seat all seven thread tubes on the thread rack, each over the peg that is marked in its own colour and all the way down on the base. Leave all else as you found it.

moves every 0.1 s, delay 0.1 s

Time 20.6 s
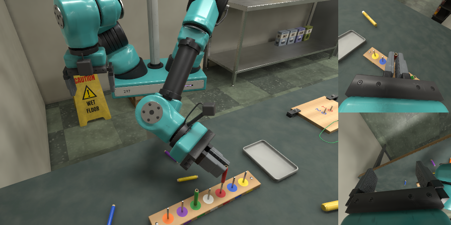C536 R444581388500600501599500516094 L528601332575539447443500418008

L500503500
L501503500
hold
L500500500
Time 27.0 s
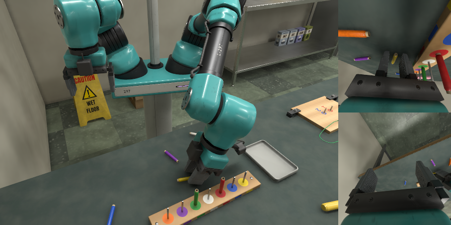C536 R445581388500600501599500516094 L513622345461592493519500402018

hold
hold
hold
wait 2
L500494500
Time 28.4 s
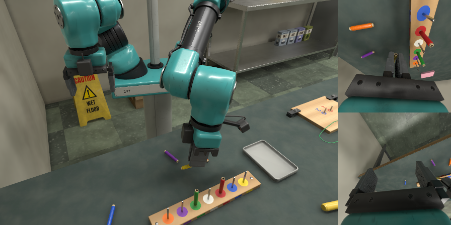C536 R445581388500600501599500516094 L516607345493599488504489401008

L510484501497507482500
L511486501497506482500
L512488501497506482500
L512489501497507483500
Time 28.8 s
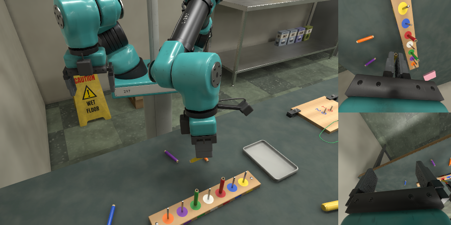C536 R445581388500600501599500516094 L520600345518597483490484402008

L512490501497507483500
L513492502497507482500
L513493502497507482500
L512495501497506483500
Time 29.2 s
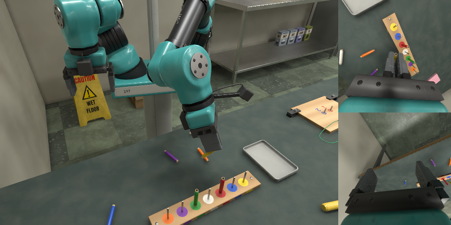C536 R445581388500600501599500516094 L526596345540588474475484405008

L512497501497506483500
L511499501497507482500
L510499501497507482500
L509501501497507483500
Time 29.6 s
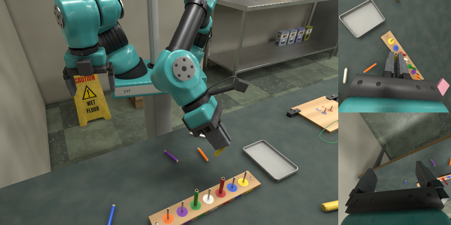C536 R445581388500600501599500516094 L531595345559573464461487409008

L508503501497507483500
L507505501497507482500
L505506501497506483500
L503507501497505486500
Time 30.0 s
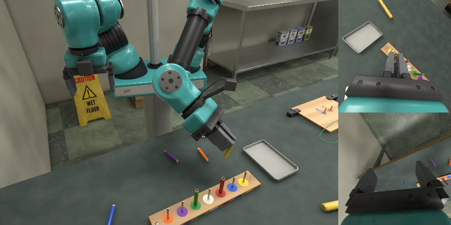C536 R444581388500600501599500516094 L533596346570556455450493414008

L501507500498505488500
L501505500499503491500
L501503500499501495500
L500502500500501498500
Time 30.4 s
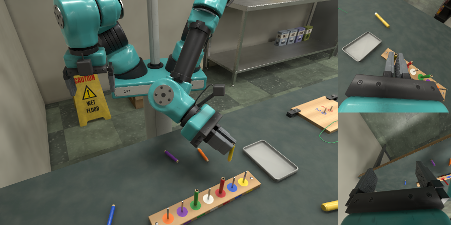C536 R445581388500600501599500516094 L534598346575541448444499417008

hold
hold
hold
hold
L511500493
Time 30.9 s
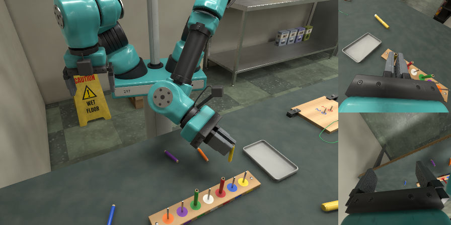C536 R445581388500600501599500516094 L534599346576539448443500418008

L521500486
L521502486
L515503490
L509503494
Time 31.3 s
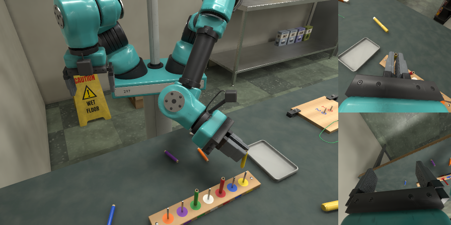C536 R444581388500600501599500516094 L542600340576539448443500418008

L504503497
L502503499
L501503500
L500504500
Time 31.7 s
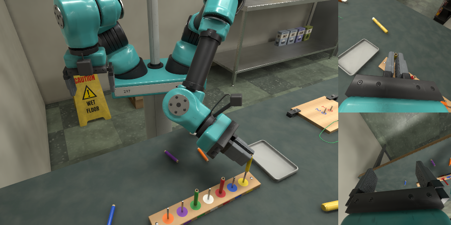C536 R445581388500600501599500516094 L543601340576539448443500418008

L500505500
L500504500500500500500
hold
hold
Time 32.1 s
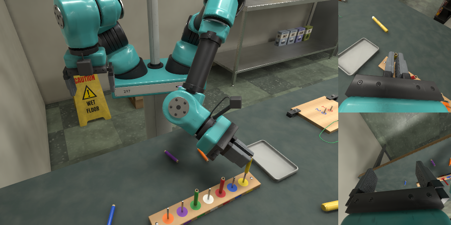C536 R445581388500600501599500516094 L543602339576539448443500418008

L500508500
L500516500
L500519500
L500516500
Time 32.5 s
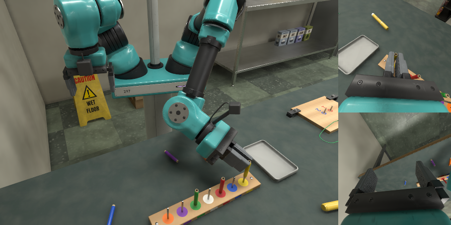C536 R445581388500600501599500516094 L543607340576539448443500418008

L500513500
L500507500
hold
L500501500
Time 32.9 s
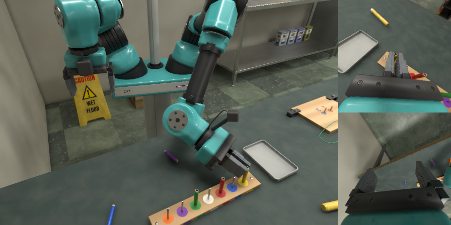C536 R445581388500600501599500516094 L543611340576539448443500418008

hold
hold
L500501500500500500510
L500501500500500500507
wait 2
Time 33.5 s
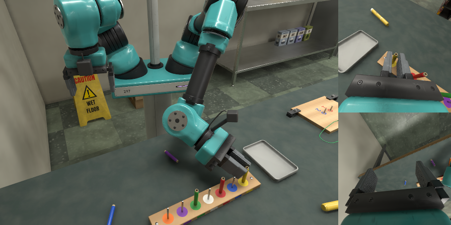C536 R445581388500600501599500516094 L543611340576539448443500418015

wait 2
L493494505
L486490509501500501500
L483491510505501506500
L485497509510502512500
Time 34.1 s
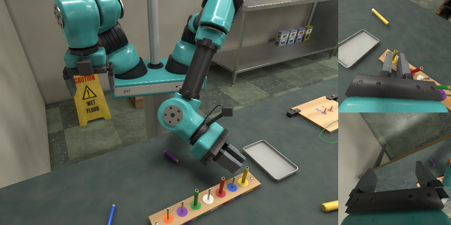C536 R444581388500600501599500516094 L539609342575541448443500418015

L484498509512503515500
L482499509512503515500
L480498509512502515500
L479498510512502515513
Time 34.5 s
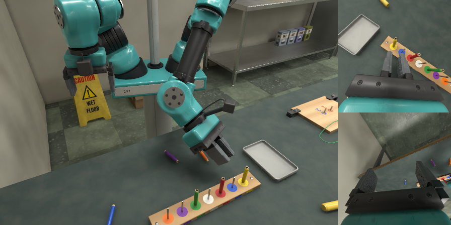C536 R445581388500600501599500516094 L532608346562564455439503421015

L478497510512503515500
L478498510512503514500
L478498510513503514500
L478498510513502515500
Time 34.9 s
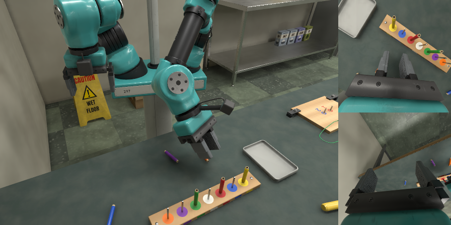C536 R445581388500600501599500516094 L523607351544583467435505424028

L478499510512502515500
L478500510512502514500
L478501509512503514500
L479502508513503515500
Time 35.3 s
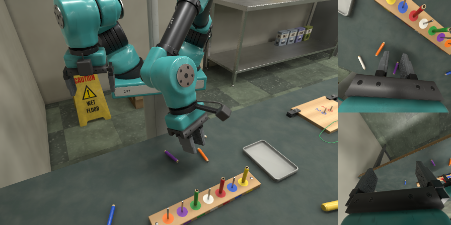C536 R444581388500600501599500516094 L513607356525596484431505427028

L481503508513502515500
L482504507512502515500
L484505507512503515500
L487506506513503514500
